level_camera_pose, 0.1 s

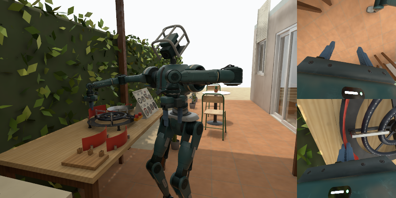R -527 333 1586, 1 100 0, 98 -1 -20, 3. L 107 240 798, 0 100 0, 85 0 53, 70. Base. Camera 471, 0 16 99, 100 3 0
R368583647501600500598499480003 L527560449500600500585500553070 B500500500

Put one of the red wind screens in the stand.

R368584647501600500598499480000
